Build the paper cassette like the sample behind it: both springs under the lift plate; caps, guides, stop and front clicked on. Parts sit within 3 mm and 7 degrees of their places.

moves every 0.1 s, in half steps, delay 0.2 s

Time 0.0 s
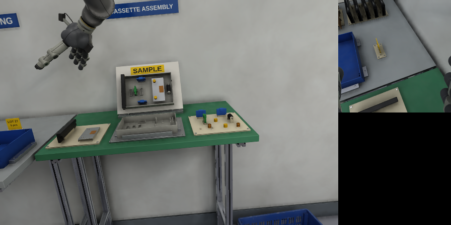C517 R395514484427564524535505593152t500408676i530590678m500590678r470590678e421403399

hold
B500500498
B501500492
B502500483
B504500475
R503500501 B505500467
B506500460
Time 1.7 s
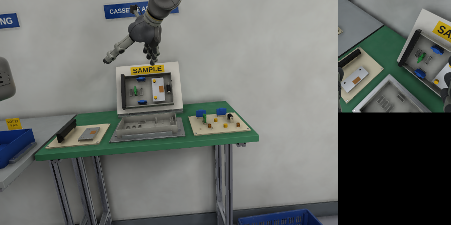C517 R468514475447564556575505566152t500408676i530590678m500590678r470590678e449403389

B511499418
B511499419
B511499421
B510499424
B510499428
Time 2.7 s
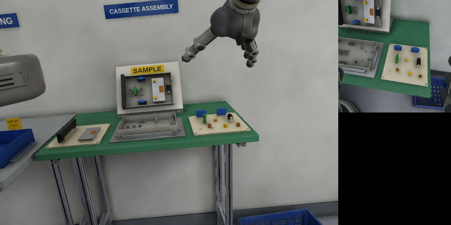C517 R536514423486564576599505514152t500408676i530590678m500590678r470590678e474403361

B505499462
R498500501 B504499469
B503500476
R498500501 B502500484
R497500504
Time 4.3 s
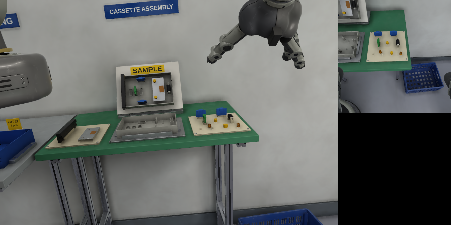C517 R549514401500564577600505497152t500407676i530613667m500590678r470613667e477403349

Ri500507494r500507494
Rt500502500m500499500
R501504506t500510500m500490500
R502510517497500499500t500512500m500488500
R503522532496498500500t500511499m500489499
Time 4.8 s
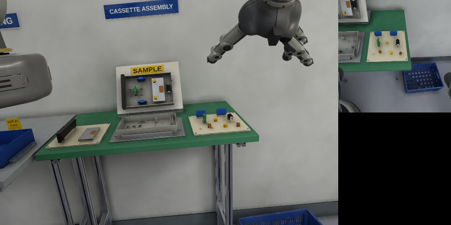C517 R549514401500564577600505496152t500409676i530624658m500589678r470624658e477403349

R506532546496498500500t500509499m500490499
R507538555493498499500t500507500m500489500
R509540558492498497500t500507500m500488500
R506542560493498499500t500507500m500488500
R506544560493500499500t500507500m500488500
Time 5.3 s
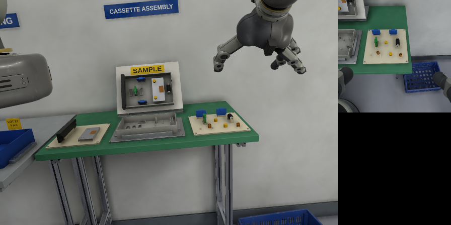C517 R551522413498568574600504498123t500424676i530624657m500570678r470624657e481406354

R507546559492500497500t500507500m500488500
R507546557492498497500t500508500m500488500
R508546556493498499500t500509500m500488500
R507548555493498499500t500509500m500488500
R507550553492500497500t500510499m500488500
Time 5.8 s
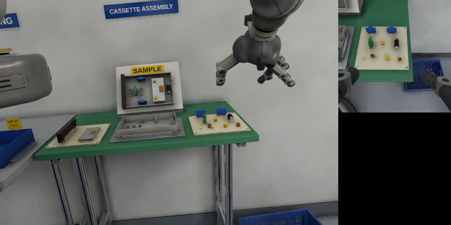C517 R553535429497573569600504500095t500434676i530624657m500552678r470624657e488413364

R507550553492500497500t500510500m500488500
R506552551495498498500t500510500m500488500
R507556548495498498500t500509500m500488500
R507558544492500497500t500511500m500488500
R504560543492500497500t500512500m500489500
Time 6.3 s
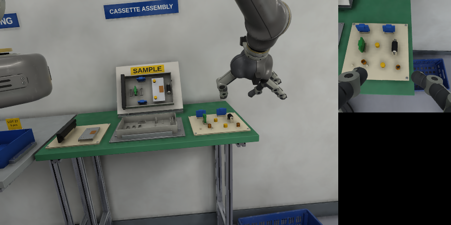C517 R555548442496576564600503502068t500445676i530624657m500537678r470624657e494423375

R503558537495498498500t500512500m500495500
R503554528496500497500t500512500m500496500
R502542517496500497500t500512500
R501530511t500513500
R501516506t500506500m500498500
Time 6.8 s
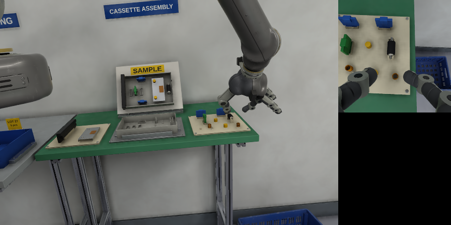C517 R556565453496580559600502503038t500462676i530624657m500523678r470624657e498435384

R501506502t500509497i500497503m500484494r500497503
Rt500505500i500501500m500499500r500501500
Rt500509498i500498502m500490497r500498502
R500500500t500499501i500501499m500508503r500501499
R500516500t500500501
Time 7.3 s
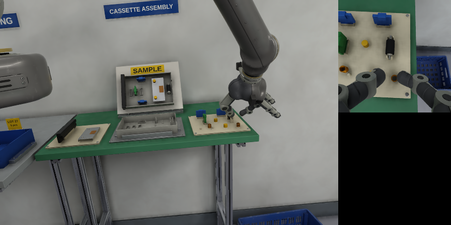C517 R556569454497581559600502503018t500474675i530624658m500515676r470624658e499439386

R500536500t500499501
R503542501i500502498r500502498
R500538500
R500522500
hold
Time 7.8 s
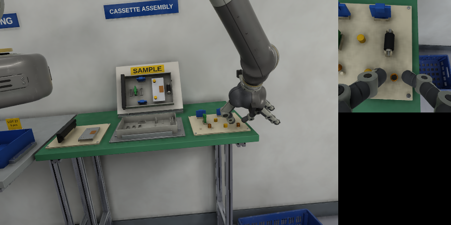C517 R557576454497581559600502503023t500475676i530623659m500521678r470623659e501444386

Ri500503497m500501500r500503497
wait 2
Rm500501500
Rt500502500i500502498m500499500r500502498
Rt500505500m500495500
hold
Rt500505500m500495500
Rt500505500m500496500
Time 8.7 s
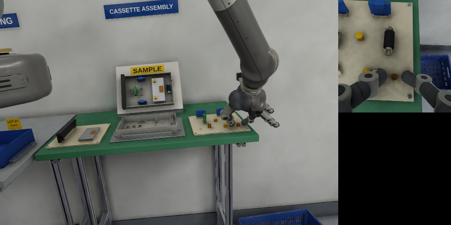C517 R556577454496581559600502503019t500477676i530622660m500520678r470622660e502446386

Rt500503499m500497499
Rt500504499i500499500m500495498r500499500
Ri500497502m500495498r500497502
Rt500504499i500497503r500497503
Ri500499501r500499501
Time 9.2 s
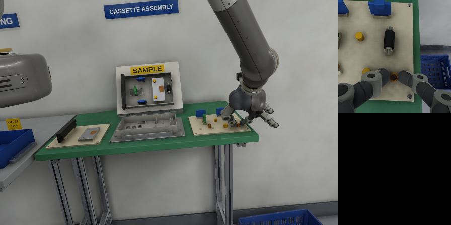C517 R556577454496581559600502503011t500481676i530619662m500514677r470619662e502446386

hold
hold
R501490497i500499500r500499500
R499476498
R488450504500496500500t500503499m500497499
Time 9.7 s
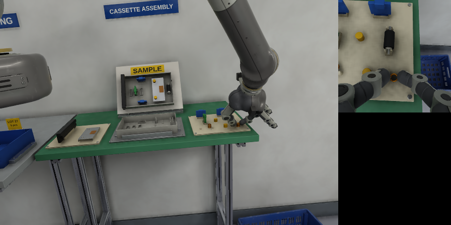C517 R556577454496581559600502503010t500481676i530616664m500514677r470616664e502446386

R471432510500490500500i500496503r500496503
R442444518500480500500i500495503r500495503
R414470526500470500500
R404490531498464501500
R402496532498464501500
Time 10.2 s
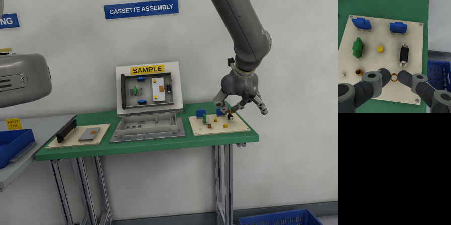C517 R547564457491581558599501514010t500482676i530611668m500514677r470611668e497434386

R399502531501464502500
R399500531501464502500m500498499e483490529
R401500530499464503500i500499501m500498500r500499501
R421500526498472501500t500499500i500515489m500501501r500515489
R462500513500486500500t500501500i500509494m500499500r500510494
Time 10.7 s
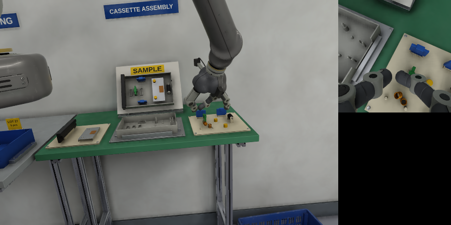C517 R519563465472581552589501546004t500484675i530610668m500511676r470610668e493429391

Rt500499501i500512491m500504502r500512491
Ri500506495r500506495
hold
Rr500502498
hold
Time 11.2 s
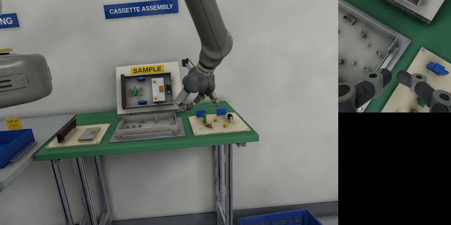C517 R512564468467581549584502554008t500483676i530623658m500514678r470624658e491428395

R504498498t500495500m500506500
R514492493499502498500t500493500m500508500
R532486484496506497500
R554488470495508498500
R569498463495510498500
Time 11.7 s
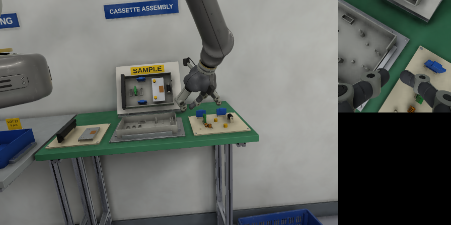C517 R514562467468581549585501553018t500479676i530625657m500520678r470625657e490428395

R571516464495512498500
R561528469494510496500
R536532482
R514528493497502499500
R504516498
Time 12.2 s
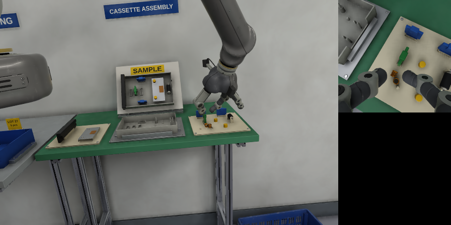C517 R531565458474584547589502546023t500476676i530625657m500522678r470625657e493431393

hold
hold
hold
R500522500
R500542500
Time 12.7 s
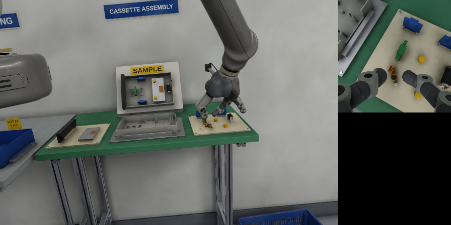C517 R532568457474585546589503545023t500476676i530625657m500522678r470625657e495434393

R500544500
R500532500
R499518498
hold
hold
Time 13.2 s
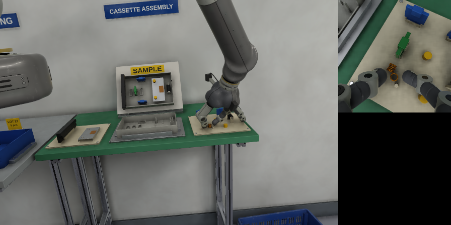C517 R532577457474585546589503545023t500476676i530625657m500522678r470625657e497440394

hold
Rt500504500m500496500
Rt500505500m500495500
hold
Rt500505500m500495500
R500502500t500502499i500499501m500497499r500499501
Rt500504499i500495504m500495498r500494505
Rt500504499i500493506r500493506
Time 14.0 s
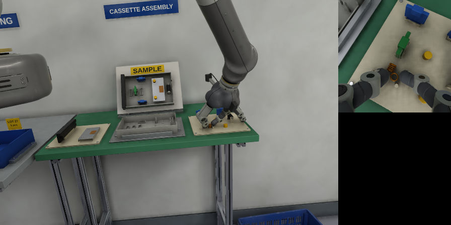C517 R532577457474585546589503545014t500480676i530625657m500517678r470625657e497441394

Ri500493506m500496499r500493506
Ri500492506r500492506
hold
Rr500493505
Ri500495503r500492505
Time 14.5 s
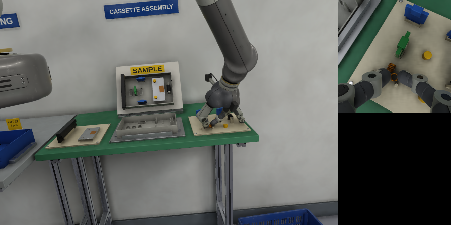C517 R532577457474585546589502545010t500482676i530618663m500514677r470620661e497441394

Ri500495503r500492506
R497502499
R497494499
R496482500
R487460505501498502500
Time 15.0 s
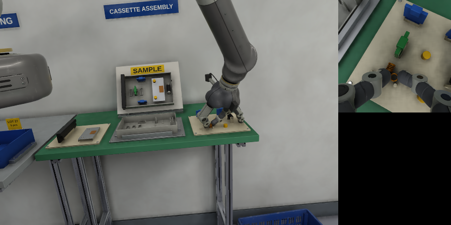C517 R532577457475585547589501545009t500482676i530609669m500514677r470616664e497440393

R474444511500494500500r500499500
R447448520498488501500i500501499
R422462533498482501500
R410478539501478502500i500502499
R407490538501478502500
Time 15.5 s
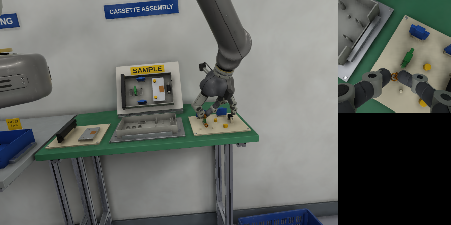C517 R525567460473585545587502549009t500482676i530608669m500514677r470609668e492431394

R407500538500478500500
R407506538500478500500
R412518538500480500500e480504539
R422530533498482501500
R448536522498488501500
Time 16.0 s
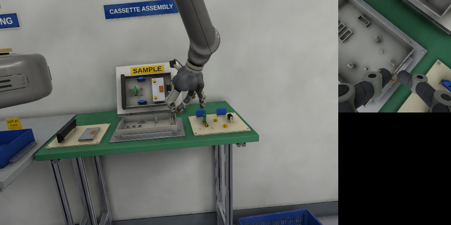C517 R500564470464585539575501566009t500482676i530610668m500514677r470610668e486425401

R476536510501494502500
R494522501
hold
R500500500
hold
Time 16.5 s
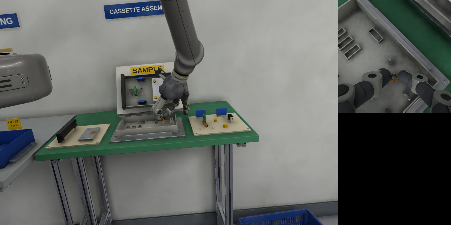C517 R488572475460585535568502573009t500482676i530610668m500514677r470610668e485431408

hold
R500506500
R500514500
R500518500
R500516500t500502499m500498499
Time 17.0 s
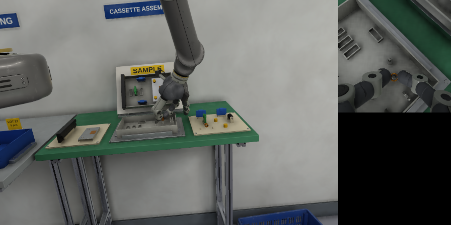C517 R488573475460585535569502573009t500482676i530610668m500514677r470610668e485431408

R500510500t500501500m500499500
Rt500499500m500501500
Rt500497500m500502500
Rm500503500
Rt500497500m500502500
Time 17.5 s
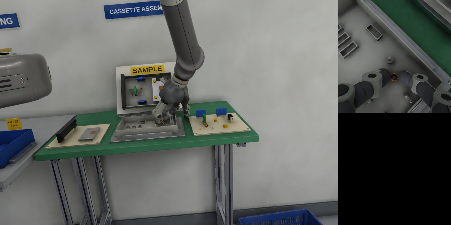C517 R488576475460585535569502573010t500482676i530610668m500515678r470610668e486434408

hold
Rt500497501
hold
hold
R499484498
R500464500t500497501
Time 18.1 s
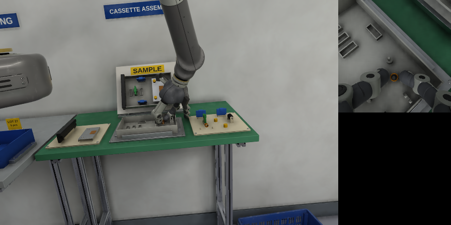C517 R488576476460585535569502573015t500479675i530610668m500518678r470610668e486434408

R502438499499502498500t500499500i500506496m500501500r500506496
R505422497498506496500i500510493r500510493
R517422494496512496500t500501500i500511492m500502500r500511492
R524436490492520493500i500508493r500509493
R522462491492518493500i500505495
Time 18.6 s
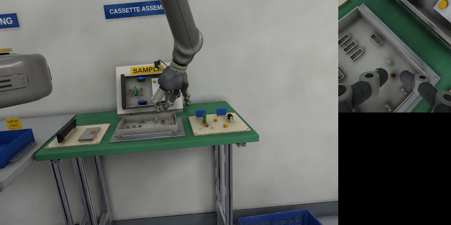C517 R488564475462585536570501571017t500478676i530615665m500518678r470615665e481423406

R515484495496514496500i500503497r500503497
R511496499i500503497r500502498
Ri500503497
Ri500503497
Ri500503497
